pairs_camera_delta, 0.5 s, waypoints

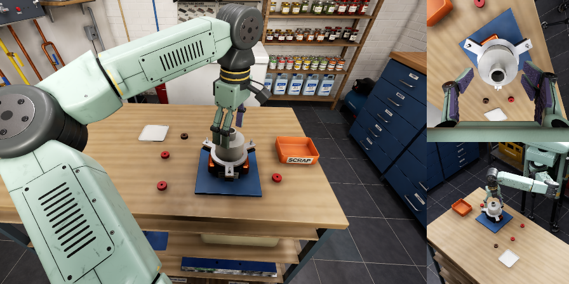R 46 -27 518, 0 76 65, -55 54 -64, 89. Base. Camera 474, 0 -76 -65

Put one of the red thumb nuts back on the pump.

position x=+57 y=-20 z=-36 rotation rx=+0.1 ry=-18.2 rz=-15.7 grip=-40 | base forward=+0 left=+0 turn_left=+0.0
